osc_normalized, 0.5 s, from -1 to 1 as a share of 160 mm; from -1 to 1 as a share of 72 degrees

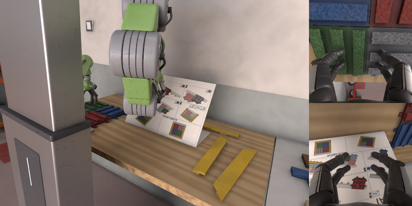R 376 -33 966, 31 17 -93, 3 98 19, 53, tips 19 -35 147, 18 35 146, -18 35 146, -18 -35 146. L 355 437 818, 0 0 -100, -100 -1 0, 80, tips 19 48 147, 18 -48 147, -18 -50 147, -18 48 147. Base. Camera -383 -544 1227, 80 52 -31, 56 -82 6

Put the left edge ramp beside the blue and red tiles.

[0.005, 0.005, -0.002, 0.000, 0.000, 0.000, 0.15, 0.000, 0.000, 0.000, 0.000, 0.000, 0.000, 0.000, 0.000, 0.000, 0.000, 0.000, 0.000, 0.004, 0.003, 0.201, -0.002, 0.001, 0.000, -0.30, -0.007, 0.007, -0.007, 0.000, 0.003, -0.003, 0.000, 0.009, 0.000, 0.000, -0.001, -0.008, 0.000, 0.000, 0.000]
